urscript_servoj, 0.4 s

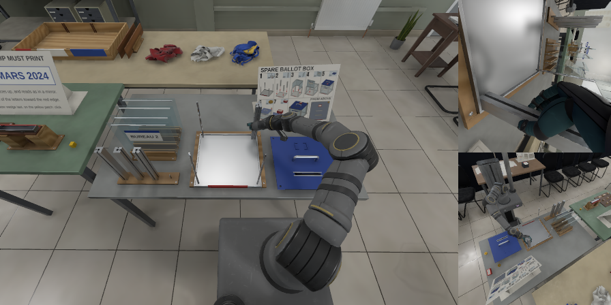R joints 40 75 47 76 19 24 -161, 647 28 116, 73 3 -68, -12 99 -8, 20, tips 17 22 104, 18 55 106, 3 53 104. Torso joints 579. Base. Head 0 56. Camera 12 158 819, 56 0 -83, 0 -100 0
servoj([0.6974, 1.3026, 0.8200, 1.3349, 0.3318, 0.4226, -2.8136])
rq_move(193)
set_thumb([0.017, 0.022, 0.104])
set_index([0.018, 0.055, 0.106])
set_middle([0.003, 0.053, 0.104])
set_torso([0.579])
set_base([0.000, 0.000, 0.0000])
set_head([-0.0009, 0.9779])

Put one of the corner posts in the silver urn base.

servoj([0.7076, 1.3283, 0.8430, 1.3218, 0.2712, 0.4213, -2.7805])
rq_move(233)
set_thumb([0.017, 0.021, 0.104])
